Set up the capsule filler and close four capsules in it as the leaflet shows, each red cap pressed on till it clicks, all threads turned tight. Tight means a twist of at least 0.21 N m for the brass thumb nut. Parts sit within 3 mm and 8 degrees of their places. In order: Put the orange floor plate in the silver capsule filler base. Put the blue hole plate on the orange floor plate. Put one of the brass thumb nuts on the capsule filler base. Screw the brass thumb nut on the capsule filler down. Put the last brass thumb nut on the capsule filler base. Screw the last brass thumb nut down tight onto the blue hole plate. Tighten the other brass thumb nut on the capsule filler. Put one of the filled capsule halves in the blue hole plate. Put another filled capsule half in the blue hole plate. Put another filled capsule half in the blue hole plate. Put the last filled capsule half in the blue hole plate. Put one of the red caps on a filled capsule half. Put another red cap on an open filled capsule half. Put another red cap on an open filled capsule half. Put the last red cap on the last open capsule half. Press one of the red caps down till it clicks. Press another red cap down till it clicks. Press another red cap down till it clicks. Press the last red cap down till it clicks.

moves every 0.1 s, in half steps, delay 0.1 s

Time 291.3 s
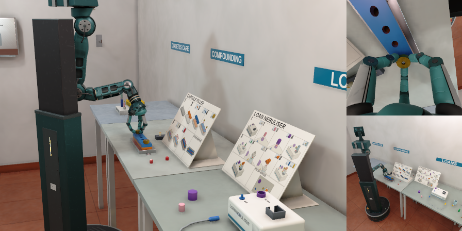C513 R452644778500600500433500574024t500478651i517510650m483510651e376591778

R499502502500544500500i486488491m513488492
Ri486488491m513488492
Rt500514493i487488492m513488492
R498502501i487488492m513488492
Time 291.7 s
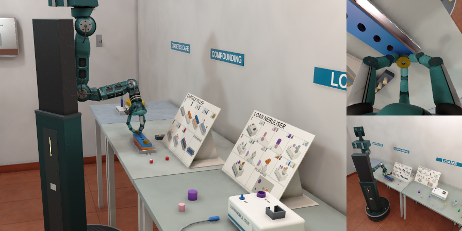C513 R452644778501600500453500588024t500478651i517510650m483510651e379591779

R500500500500500500500i487488492m513488492
Ri487488492m513488492
Ri487488492m513488492
Ri487488492m513488492
Rt500513494i487489492m513489492
R500500500500502500500t500507498i494494497m506494497
R498502501501506502500t500499500i500500501m500500501
R499502502501508502500i501500500m499500500
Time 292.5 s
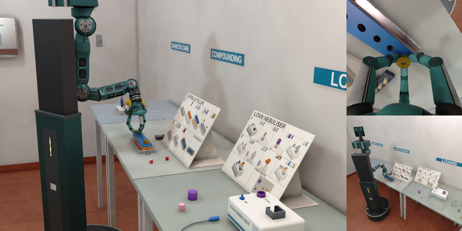C513 R452644778500600500455500589026t500477651i518510651m482510651e379591779

R498504501501508502500t500499500i501501500m499501500
R498500501500506500500t500499499i502501499m498501499
R501496502500504500500t500497500i503502500m497502500
R496494509t500490500i510506501m490506500
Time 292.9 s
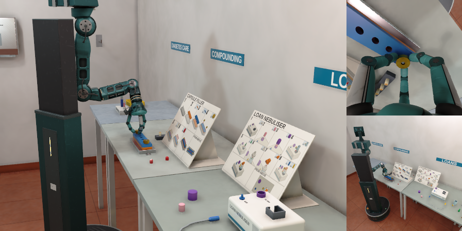C513 R452644778500600500459500591031t500474651i520511651m480512651e380591779

R493496519t500483500i515508501m485508501
R479498522t500481501i518510501m483510501
R462500519t500482501i518510501m483510501
R452500521t500488501i514508501m487508501
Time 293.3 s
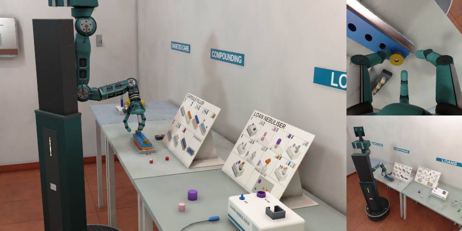C513 R447643782500600500459500591073t500453652i538522652m462522652e377591777

R452500529
R467500538500498500500i504502500
R490500540
R514500536
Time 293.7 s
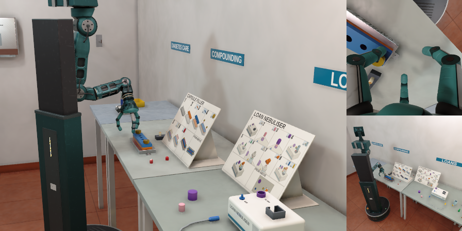C513 R440643789500600500458501591089t500447653i546526653m455526653e375591774

R530500527501498502500
R540500518
R545500513t500496500
R543502499t500492500
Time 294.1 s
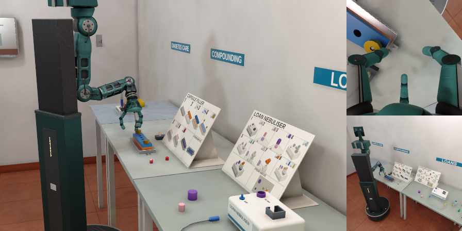C513 R446643794500600499458500591085t500453652i546527653m455526653e382592778

R540502485502496499500t500491500
R528500474t500491500
R509500464500498500500t500493500
R489500468t500501500
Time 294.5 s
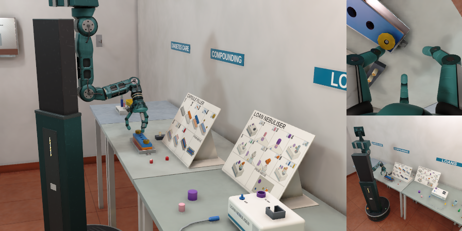C513 R452643790499600500457499590091t500444652i546527653m455526653e384592779

R473500476t500503500
R465500485499498498500
R459500486t500504500
R458500497t500507500
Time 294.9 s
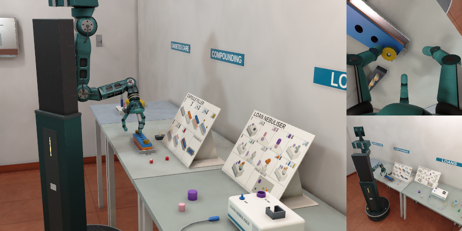C513 R446643785500600500455500589093t500441652i546527653m455526653e377591776

R459500511501500502500t500508500
R471500524501498502500t500508500
R490500532500498500500t500505500
R508502531t500499500
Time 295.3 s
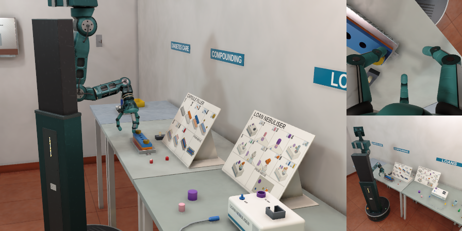C513 R440643789500600500455500589088t500449652i546527653m455526653e374591774

R527502524500498500500
R538500517t500497500
R543500513t500493501
R542500503500498500500t500491501
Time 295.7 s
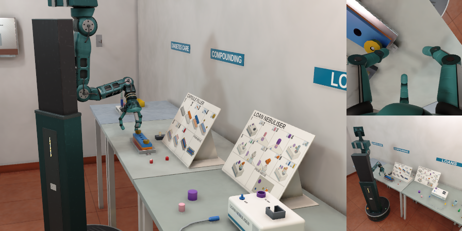C513 R446643794500600500454500589085t500453652i546527653m455526653e381591777

R541500489t500490501
R528500474500498500500t500490500
R511500464t500496500
R489500468500498500500t500502500
